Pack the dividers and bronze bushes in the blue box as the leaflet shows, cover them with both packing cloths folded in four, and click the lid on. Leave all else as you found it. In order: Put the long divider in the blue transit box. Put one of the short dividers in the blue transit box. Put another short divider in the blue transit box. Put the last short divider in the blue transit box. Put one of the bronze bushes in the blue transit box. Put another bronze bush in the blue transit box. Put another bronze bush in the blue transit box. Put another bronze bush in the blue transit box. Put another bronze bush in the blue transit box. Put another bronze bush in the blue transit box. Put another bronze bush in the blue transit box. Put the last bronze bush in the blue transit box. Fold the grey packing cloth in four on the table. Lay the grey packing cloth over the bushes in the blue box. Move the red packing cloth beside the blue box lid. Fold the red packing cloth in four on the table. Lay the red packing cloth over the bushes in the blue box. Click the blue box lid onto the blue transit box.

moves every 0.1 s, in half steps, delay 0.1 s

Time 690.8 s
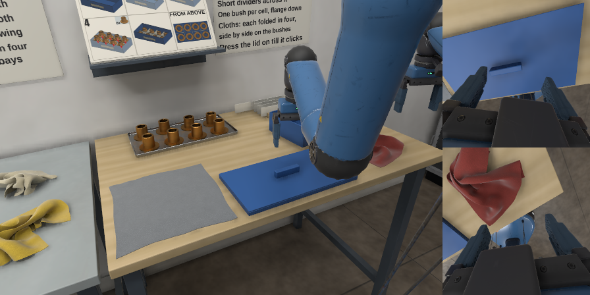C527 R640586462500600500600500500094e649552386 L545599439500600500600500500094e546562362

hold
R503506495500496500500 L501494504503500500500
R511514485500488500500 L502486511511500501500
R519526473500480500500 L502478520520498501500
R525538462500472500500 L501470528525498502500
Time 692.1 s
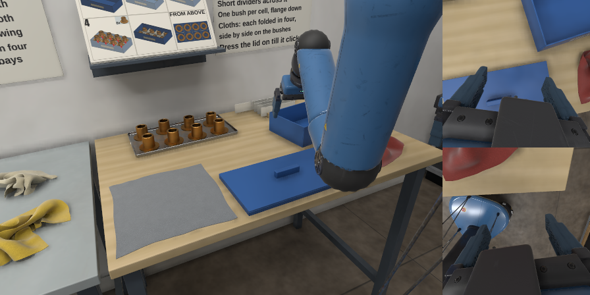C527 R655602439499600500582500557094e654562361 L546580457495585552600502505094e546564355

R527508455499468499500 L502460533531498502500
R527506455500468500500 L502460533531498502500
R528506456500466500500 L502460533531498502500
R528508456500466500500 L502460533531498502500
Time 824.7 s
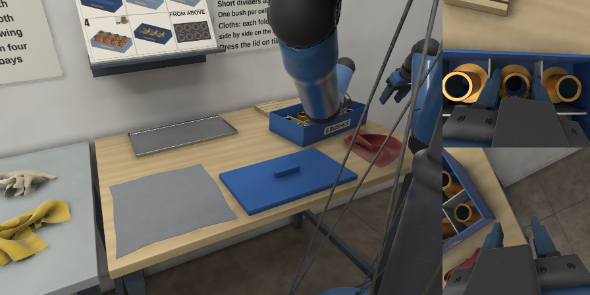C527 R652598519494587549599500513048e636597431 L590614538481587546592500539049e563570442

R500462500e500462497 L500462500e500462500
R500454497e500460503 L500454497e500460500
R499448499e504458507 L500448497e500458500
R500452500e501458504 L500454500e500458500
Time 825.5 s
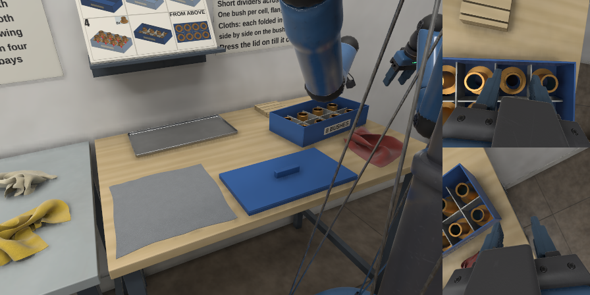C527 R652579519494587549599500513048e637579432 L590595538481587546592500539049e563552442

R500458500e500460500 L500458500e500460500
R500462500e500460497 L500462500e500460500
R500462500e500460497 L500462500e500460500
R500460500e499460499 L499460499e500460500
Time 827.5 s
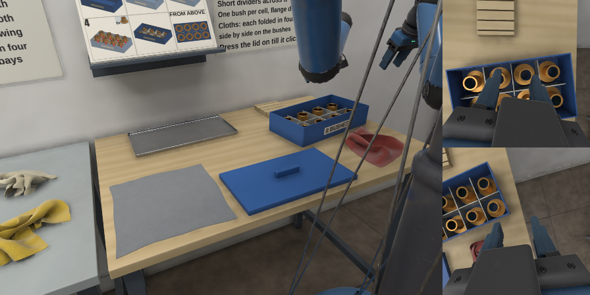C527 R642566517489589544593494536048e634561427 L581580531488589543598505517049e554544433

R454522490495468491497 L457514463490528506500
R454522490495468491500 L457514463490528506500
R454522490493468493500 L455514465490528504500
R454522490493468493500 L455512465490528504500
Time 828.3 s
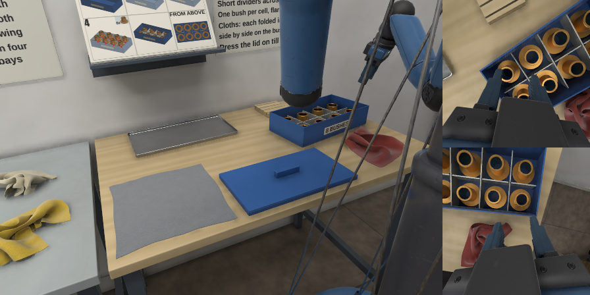C527 R621577512485595528563487577045e633561427 L561586515499595532595511472046e541553421

R454522490495468491500 L455512465490530504497
R455522489495468491500 L454514463490528504500
R455522489493468493497 L454512463490528504500
R454522490493468493500 L454512463490528506500
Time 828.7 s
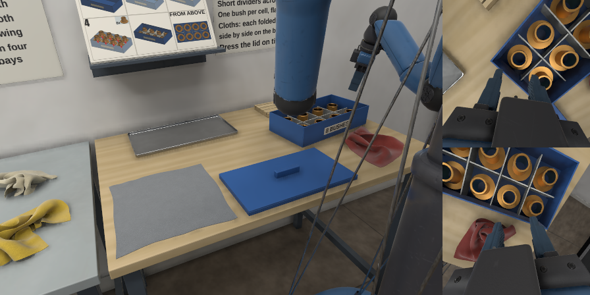C527 R610582510486597520541487590045e632561428 L551589506502597525586511450045e536555416

R454520490495468491500 L454514463490528506500
R457520490495468491500 L457512463490528504500
R455522489495468491500 L456512462490528504500
R455522489495468491500 L454512463490528506500
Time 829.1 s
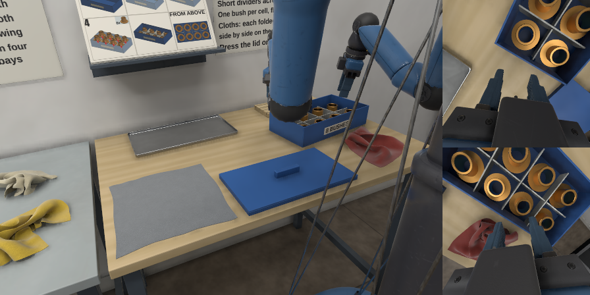C527 R600587508488599512516490598042e630560431 L541592498504599517572509432043e533557411

R457522490495468491500 L454512463490528506500
R457522490493468493500 L454512463490528504500
R457522490494468490500 L455512465490528504497
R455520492495468491500 L454514463488528505500
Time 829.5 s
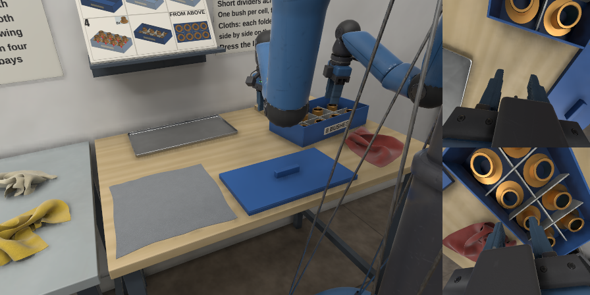C527 R590592506493600505490494599042e626560435 L530594490503600509555506417043e531558408

R457520490493468493500 L454512463490528506497
R464518492496474493500 L461510468491524505500
R473514494498480494500 L472508477494518502500
R483506496497488497500 L482504486496512501500
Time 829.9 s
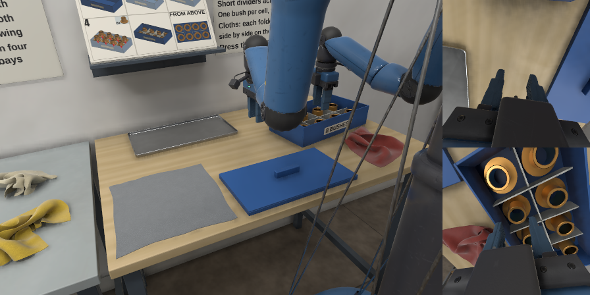C527 R581597504499600501469499595042e622559438 L521597483501600501538501407040e529559405

L493500495499504501500
hold
hold
hold
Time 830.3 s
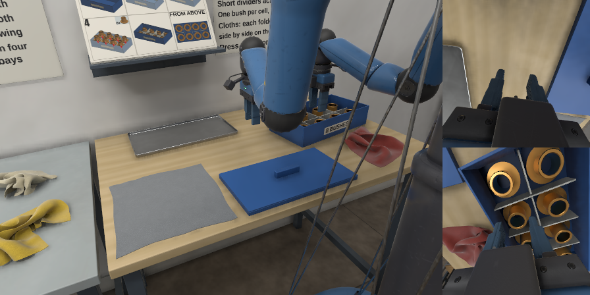C527 R580597504500600500465500594042e622558439 L520597482500600500535500406040e529559405

hold
B500501500
B497505500
B492511501
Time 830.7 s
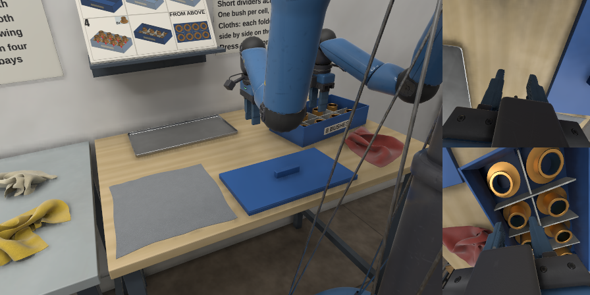C527 R580597503500600500465500594042e621558438 L519597481500600500535500406040e528559404

B487518502
B483524502
B480529502
B477534503
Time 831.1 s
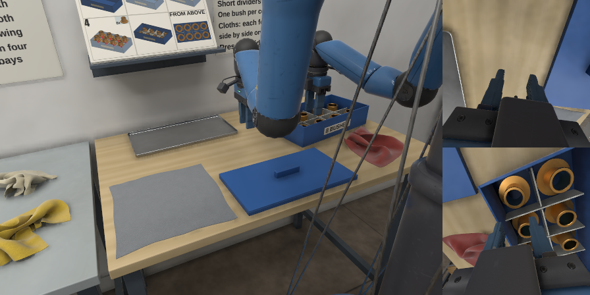C527 R573597495500600500465500594042e616558431 L513597473500600500535500406040e524559397

B474537504
B473538504
B472539504
B473539503
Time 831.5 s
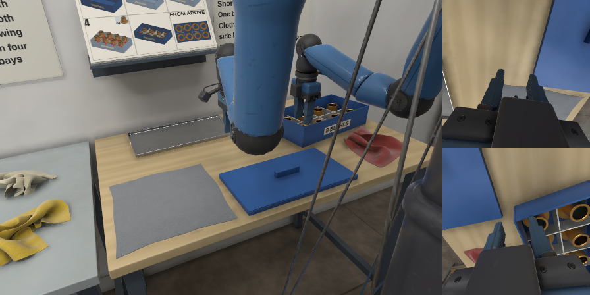C527 R558597476500600500464500593042e601558411 L498597453500600500536500407040e509559376

B474538503
B476535504
B478532503
B481527502
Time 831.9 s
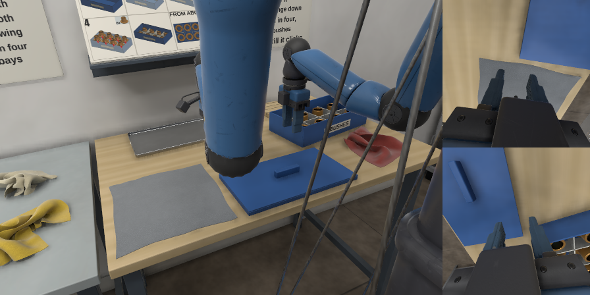C527 R546597459500600500463500593042e590558396 L486597436500600500537500407040e498559359

B485521502
B490514502
B495507501
B499504500
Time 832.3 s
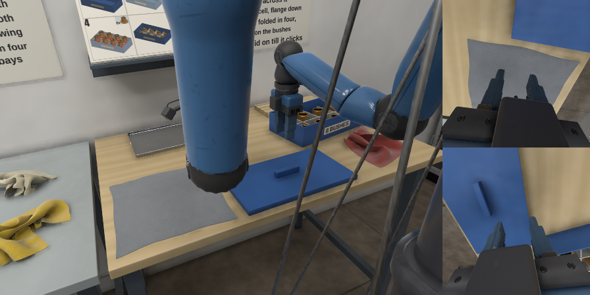C527 R541597452500600500462500593042e585558389 L481597428500600501538500407040e493559352

B500509500
B499518501
B497528501
B496536501
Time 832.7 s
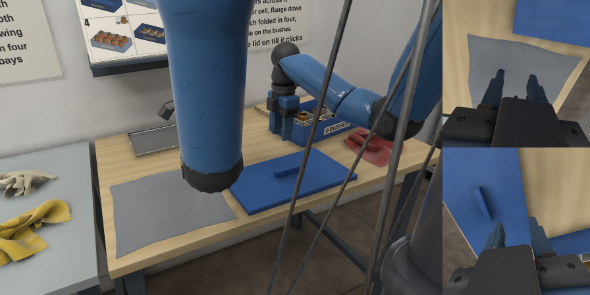C527 R535598451500600499462500593042e578558386 L476597426499600500538500407040e486559349

B496543502
B496547502
B496551502
B495552502
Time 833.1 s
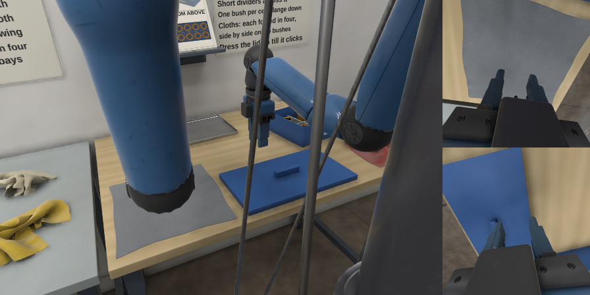C527 R515597440500600500462500592042e559558377 L455597415500600500539500408040e468559339

B495551502
B496548502
B496545502
B496539502
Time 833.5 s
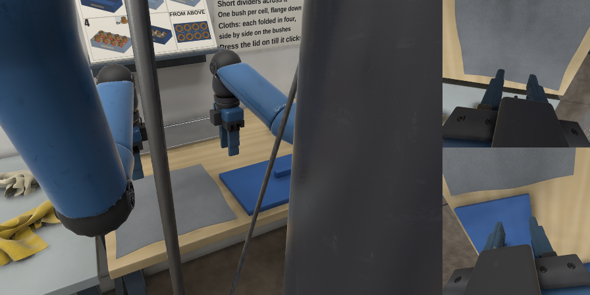C527 R494597430500600500461500592042e539558367 L435597405500600500539500408040e448559329

B497532501
B498524501
B499515500
hold
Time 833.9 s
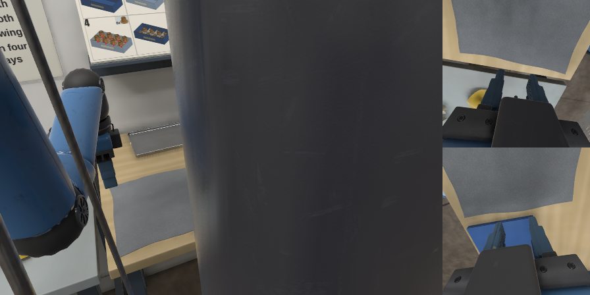C527 R484597424501600500461500592042e529558362 L424597399500600500539500408040e438559323

hold
hold
hold
hold
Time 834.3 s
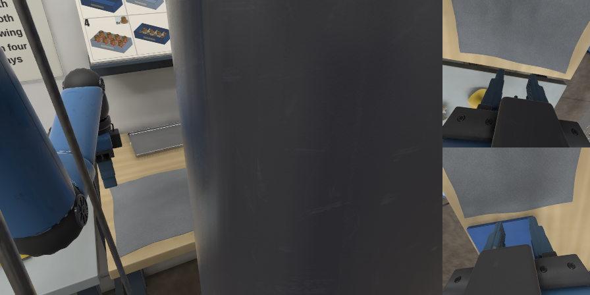C527 R485597425500600500461500592042e529558362 L426597400500600500539500408040e438559324

hold
hold
hold
hold
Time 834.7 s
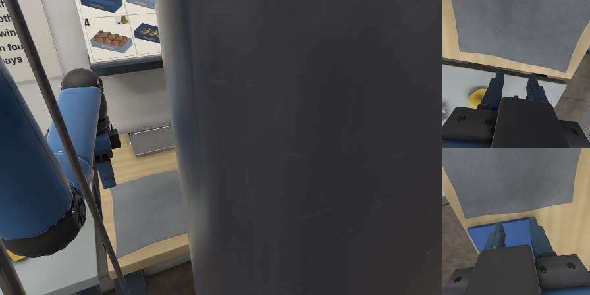C527 R484597425500600500461500592042e529558362 L425597400500600500539500408040e438559323

R503502500 L503502500
R501514499 L503514500
R500530500 L500530500
R501548501 L500548500
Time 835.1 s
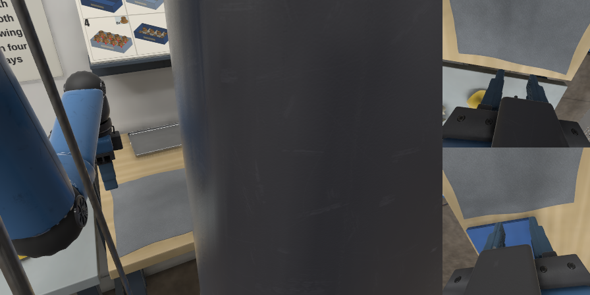C527 R485601425500600500461500592042e530559361 L425601400500600500539500408040e438559323

R504562502 L504560502
R504568502 L505566503500502500500
R504566502501502501500 L505566503
R503556500 L506558500
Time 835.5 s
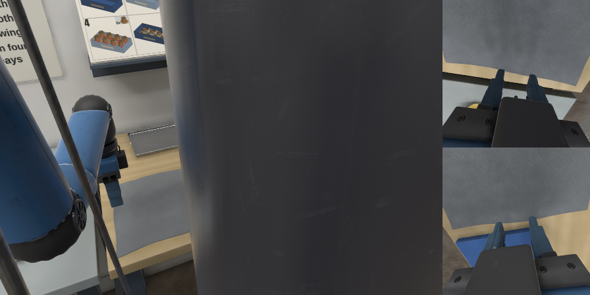C527 R485615425500600500461500592042e531559360 L426615400500600500538500408040e439559322

R503546500 L503546500
R501530499 L500528500
R500514500 L500514500
R500508500 L500508500
